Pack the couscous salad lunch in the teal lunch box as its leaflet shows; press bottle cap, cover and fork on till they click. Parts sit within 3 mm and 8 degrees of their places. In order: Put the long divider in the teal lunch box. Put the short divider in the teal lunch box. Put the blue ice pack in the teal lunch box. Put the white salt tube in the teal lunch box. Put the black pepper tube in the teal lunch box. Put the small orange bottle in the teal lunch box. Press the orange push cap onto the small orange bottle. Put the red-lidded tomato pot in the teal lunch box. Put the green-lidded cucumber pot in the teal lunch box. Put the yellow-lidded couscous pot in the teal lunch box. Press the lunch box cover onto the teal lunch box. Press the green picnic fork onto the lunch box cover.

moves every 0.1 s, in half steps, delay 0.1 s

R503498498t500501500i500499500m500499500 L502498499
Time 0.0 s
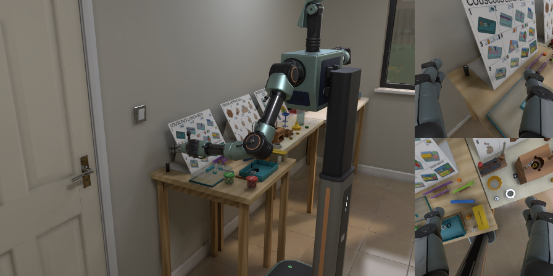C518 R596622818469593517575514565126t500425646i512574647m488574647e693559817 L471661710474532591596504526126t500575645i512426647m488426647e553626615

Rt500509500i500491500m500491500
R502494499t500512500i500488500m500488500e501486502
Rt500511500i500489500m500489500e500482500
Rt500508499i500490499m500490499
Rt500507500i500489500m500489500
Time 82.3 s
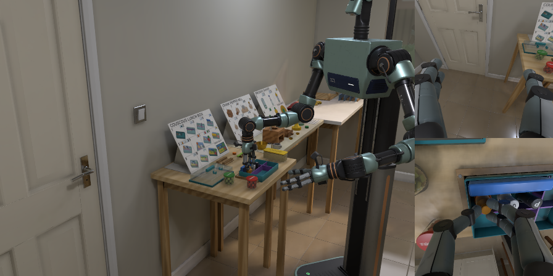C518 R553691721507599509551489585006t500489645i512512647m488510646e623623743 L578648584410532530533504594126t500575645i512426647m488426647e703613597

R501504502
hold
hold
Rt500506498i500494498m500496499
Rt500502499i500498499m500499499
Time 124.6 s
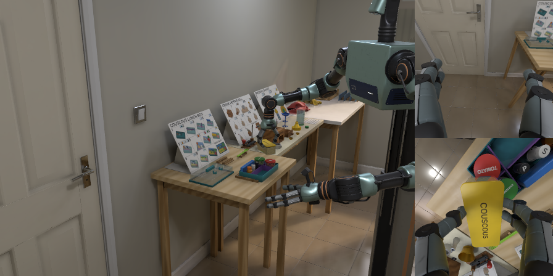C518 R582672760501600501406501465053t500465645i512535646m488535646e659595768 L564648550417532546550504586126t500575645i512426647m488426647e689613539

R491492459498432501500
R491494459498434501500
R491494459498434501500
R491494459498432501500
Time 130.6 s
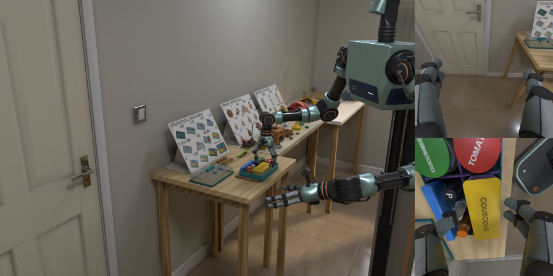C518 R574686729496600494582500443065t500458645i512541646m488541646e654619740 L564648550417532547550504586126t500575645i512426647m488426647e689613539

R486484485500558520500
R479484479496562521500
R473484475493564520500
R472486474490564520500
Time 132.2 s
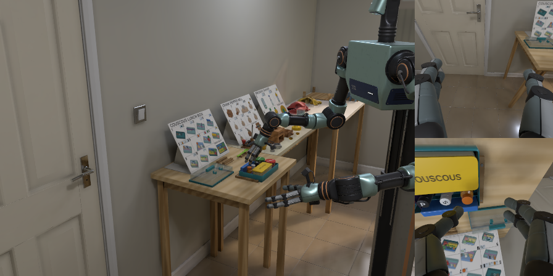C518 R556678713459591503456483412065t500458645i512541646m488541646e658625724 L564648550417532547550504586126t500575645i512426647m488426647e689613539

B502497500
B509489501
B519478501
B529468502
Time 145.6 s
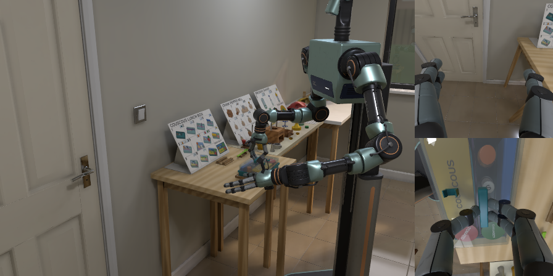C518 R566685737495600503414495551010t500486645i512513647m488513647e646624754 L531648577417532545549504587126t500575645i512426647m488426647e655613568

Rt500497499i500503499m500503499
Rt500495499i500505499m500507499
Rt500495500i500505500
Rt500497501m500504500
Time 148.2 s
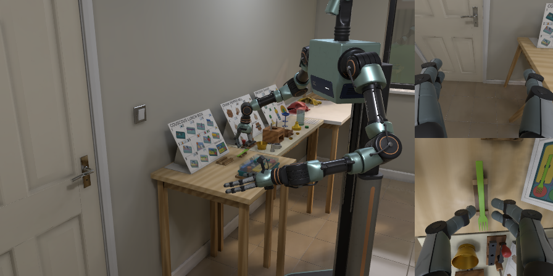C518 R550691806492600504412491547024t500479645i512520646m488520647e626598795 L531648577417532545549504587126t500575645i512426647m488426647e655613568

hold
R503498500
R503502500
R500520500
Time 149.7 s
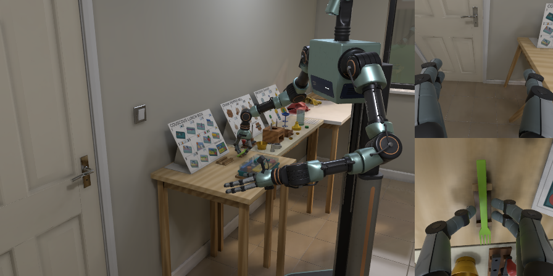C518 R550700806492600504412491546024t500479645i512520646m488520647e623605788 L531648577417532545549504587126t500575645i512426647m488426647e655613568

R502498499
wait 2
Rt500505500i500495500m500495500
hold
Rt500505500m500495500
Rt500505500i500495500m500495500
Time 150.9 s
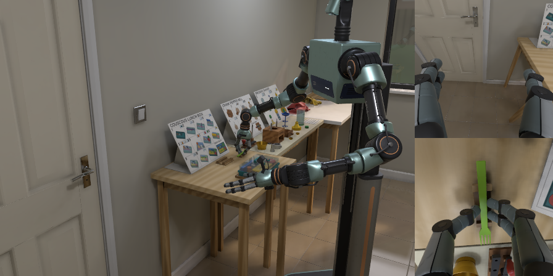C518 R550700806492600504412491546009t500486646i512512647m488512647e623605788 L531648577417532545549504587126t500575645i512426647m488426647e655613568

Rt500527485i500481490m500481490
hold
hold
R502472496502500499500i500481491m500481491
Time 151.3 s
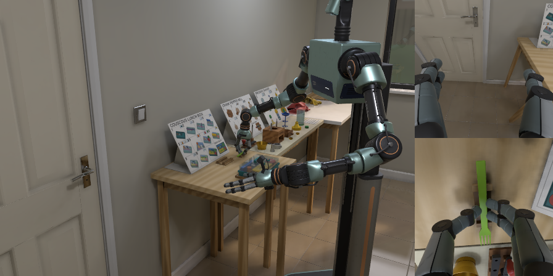C518 R550700806492600504412491546006t500488645i512511646m488511646e623605788 L531648577417532545549504587126t500575645i512426647m488426647e655613568

R505446486503498500500
R512442460502494499500
R521450429502492496500
R528454405502490496500
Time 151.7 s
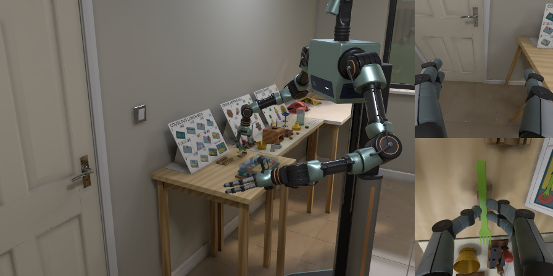C518 R551692802493600505411491544006t500488645i512511646m488511646e627600793 L531648578417532545549504587126t500575645i512426647m488426647e655613568

R533456392500490497500
R536460389499492498500
R537464388
R541468390500498500500
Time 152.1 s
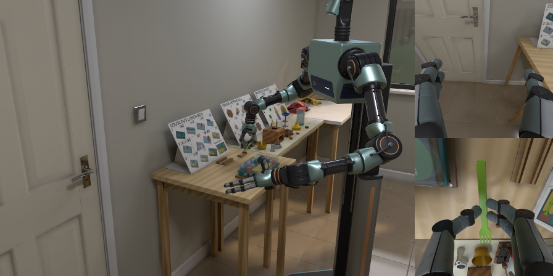C518 R557683780494600506408492538006t500488645i512511646m488511646e634599794 L531648577417532545549504587126t500575645i512426647m488426647e655613569

R545470387
R544474390497502500500
R547480391496506501500
R545490397496510501500
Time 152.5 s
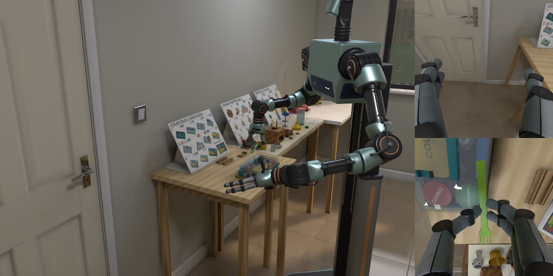C518 R566677756493600506408492538006t500488645i512511646m488511646e643610782 L531648577417532545549504587126t500575645i512426647m488426647e655613568

R539500412496512501500
R531506428497512500500
R524514443498512501500
R516522462500510500500
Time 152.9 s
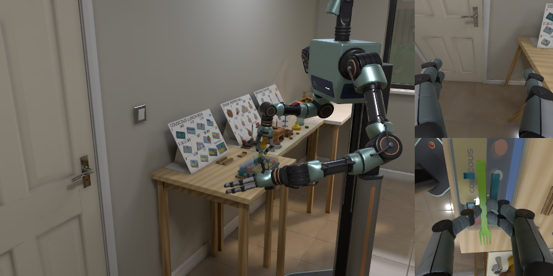C518 R574676736493600504411492546006t500488645i512511646m488511646e654621756 L531648577417532545549504587126t500575645i512426647m488426647e655614569

R511526479503508500500
R504518492
R503506500500502500500
hold
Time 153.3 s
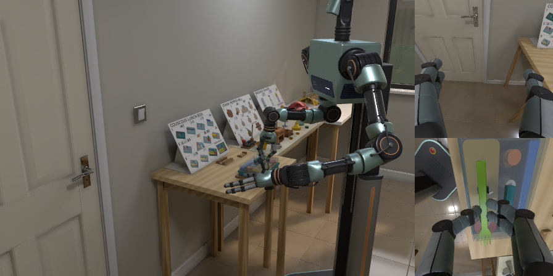C518 R576681730493600505414491551006t500488645i512511646m488511646e658623743 L531648577417532545549504587126t500575645i512426647m488426647e655614569

hold
hold
hold
hold
R502500503
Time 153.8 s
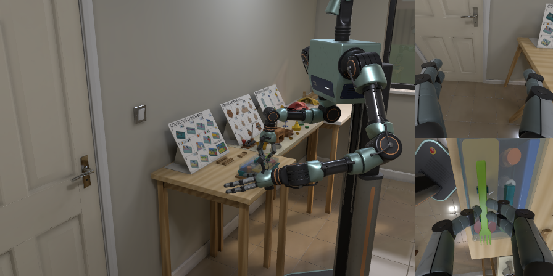C518 R576681730493600505414492551006t500488645i512511646m488511646e658623743 L531648577417532545549504587126t500575645i512426647m488426647e655614569

hold
hold
hold
R501506502498502501500
R501512502
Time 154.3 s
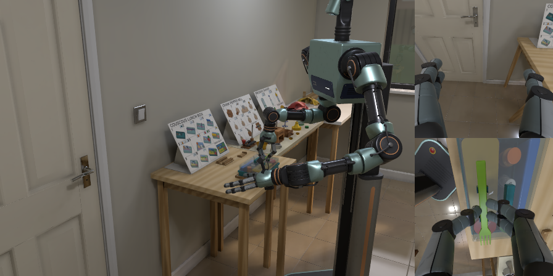C518 R576681731493600505414492551006t500488645i512511646m488511646e658623743 L531648577417532545549504587126t500575645i512426647m488426647e655614569

R502514503
R501512502
R501510502
R501508502
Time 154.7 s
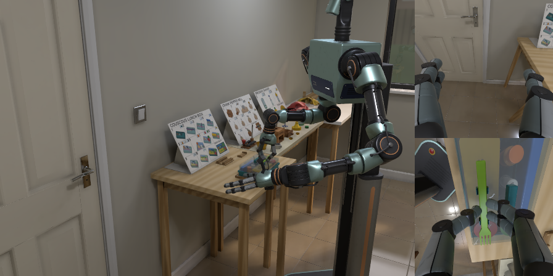C518 R576684731493600504415492552006t500488645i512511646m488511646e658623744 L531648577417532545549504587126t500575645i512426647m488426647e655614569

R503506500
hold
hold
hold
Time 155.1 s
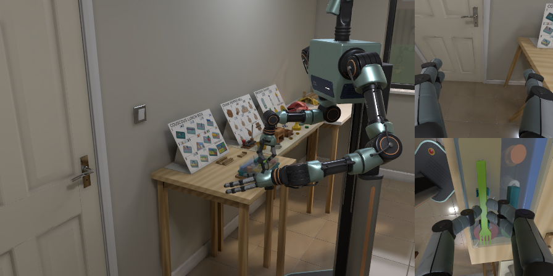C518 R576685731493600504415492552007t500488645i512512646m488512647e658623744 L531648577417532545549504587126t500575645i512426647m488426647e655614569

Rt500513494i500490496m500490496
Rt500500501i500499500m500499500
Rt500498500i500501500m500501500
Rt500497500i500502500m500502500
Rt500496499i500503499m500503499
Rt500494500i500506500m500506500
Rt500493500
Rt500493501
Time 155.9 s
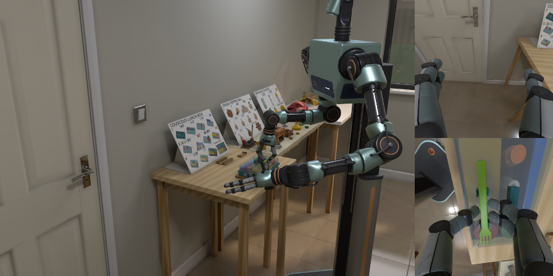C518 R576685731493600504415492552014t500484644i512515646m488515646e658623744 L531648577417532545549504587126t500575645i512426647m488426647e655614569

Rt500494501
hold
Rt500496502
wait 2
R502492503t500503501i500496500m500496500
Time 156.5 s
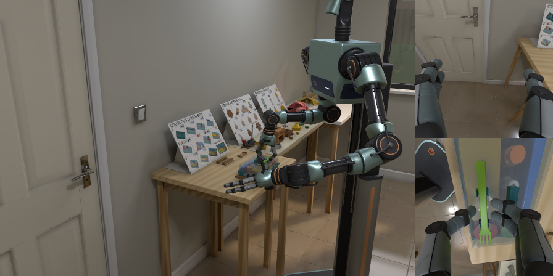C518 R576685731493600504415492552022t500479645i512519647m488519647e658623744 L531648577417532545549504587126t500575645i512426647m488426647e655614569

R504484502t500504500
R506480501t500502500i500499500m500499500
R510484497t500509497i500493498m500493498
R515490493t500503500i500499500m500499500
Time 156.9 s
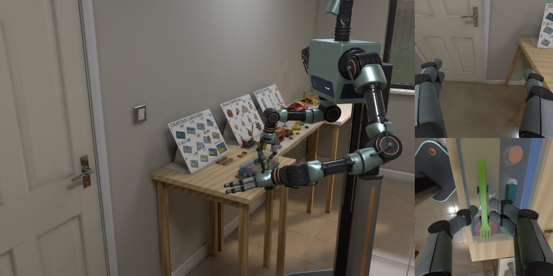C518 R576682731493600504415491552017t500482646i512516647m488516647e659622744 L531648577417532545549504587126t500575645i512426647m488426647e655614569

R517496492t500508497i500494498m500494498
R510504497t500499501i500501501m500501501
R504512499t500498501
R501514502
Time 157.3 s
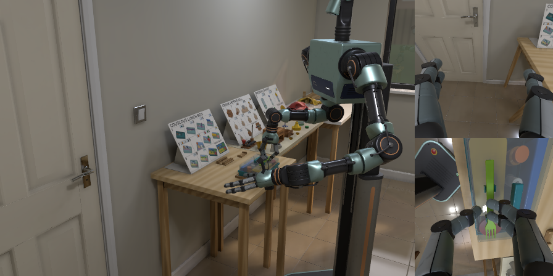C518 R579682729493600504415492552008t500487644i512512646m488512646e661622741 L531648577417532545549504587126t500575645i512426647m488426647e655614569

R501514502
R501520502i500502501m500502501
R503524500i500503501m500503501
R503528500i500504502m500504502
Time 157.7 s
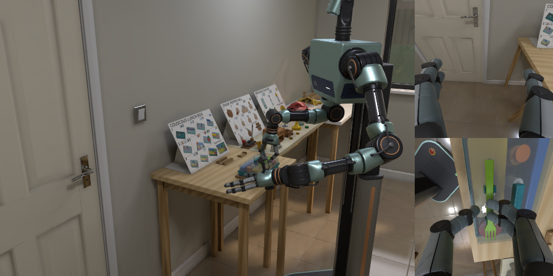C518 R579683730491600505415490552009t500485646i512511645m488511645e661622741 L531648577417532545549504587126t500575645i512426647m488426647e655613569

R504532499i500505503m500505503
R504532499i500506504m500507504
R504530499i500508505m500508505
R504518499m500509506
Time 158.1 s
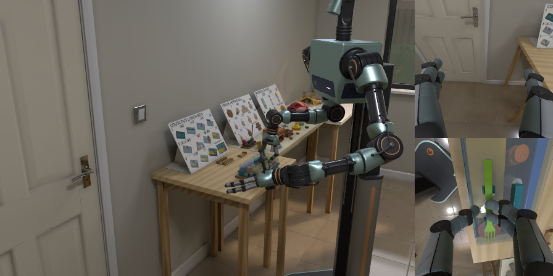C518 R578684730490599506415489552009t500485646i512511643m488511643e661622741 L532648577417532545549504587126t500575645i512426647m488426647e655613569

R504506499i500509506
R503496500i500509505m500509505
R501488502i500509504m500509504
R498488504
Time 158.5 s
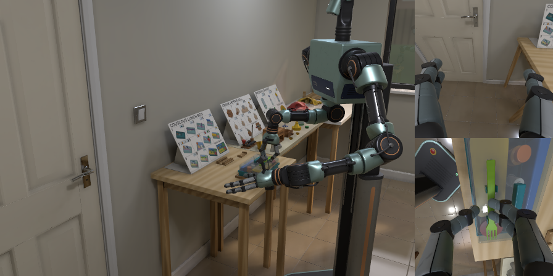C518 R579682729492600505415491552015t500485646i512517648m488517648e662622741 L531649577417532545549504587126t500575645i512426647m488426647e655614569

R500492503i500498499m500498499
Ri500495498m500495498
Ri500494497m500494497
hold
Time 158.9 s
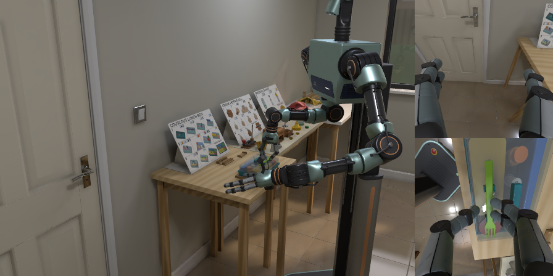C518 R579681729493600504415491552015t500485646i512517648m488517648e661622741 L531648577417532545549504587126t500575645i512426647m488426647e655614568

hold
R500478503500498503500t500492500i500507500m500507500
R496454501499498508500t500484500i500516500m500516500
R477444500497498522500t500483500i500517500m500517500
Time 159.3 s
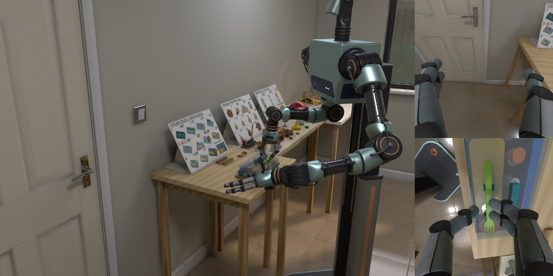C518 R578678729491600504415490551019t500481646i512518647m488518647e662622742 L531648577417532545549504587126t500575645i512426647m488426647e655614568

R457446500496498534500
R447448500494498535500
R447456500494500528500
R452462499495500519500
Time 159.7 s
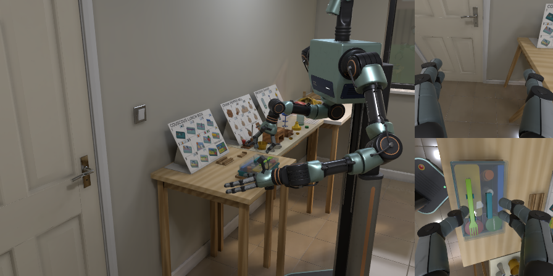C518 R569667729470595501418474551048t500467646i512532647m488532647e664620746 L531648577417532545549504587126t500575645i512426647m488426647e655614569

R460468498495500514500
R477482500499500508500
hold
R503498500
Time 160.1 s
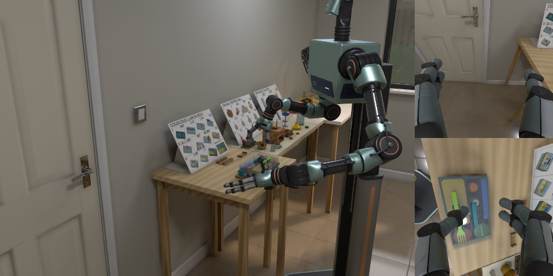C518 R561661729462592499421468552049t500466646i512532647m488532647e660621749 L531648577417532545549504587126t500575645i512426647m488426647e655614569

hold
hold
hold
hold
hold
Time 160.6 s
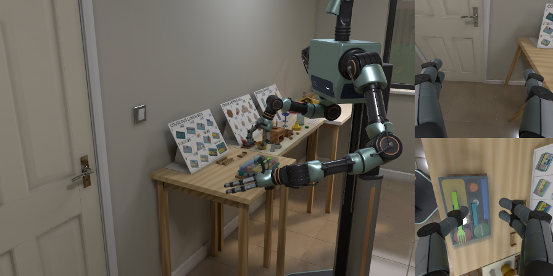C518 R561661728462592499421468552049t500466646i512532647m488532647e660621748 L531648577417532545549504587126t500575645i512426647m488426647e655614569

hold
hold
hold
hold
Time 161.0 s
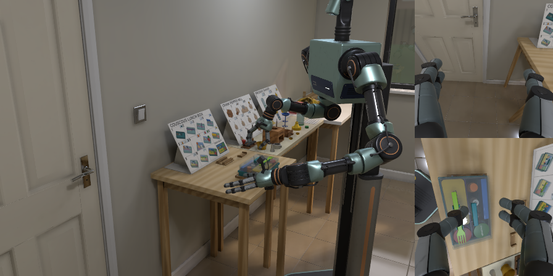C518 R561661728462592499421468551049t500466646i512532647m488532647e660621748 L531648577417532545549504587126t500575645i512426647m488426647e655614569

hold
hold
hold
hold
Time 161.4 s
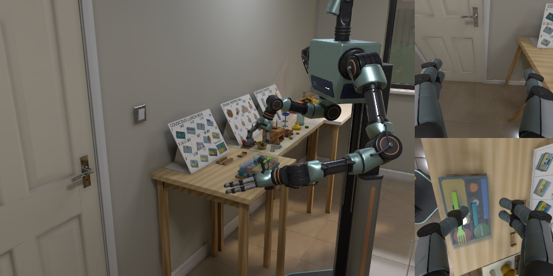C518 R561661728462592499421468551049t500466646i512532647m488532647e660621748 L531648577417532545549504587126t500575645i512426647m488426647e655614569

done
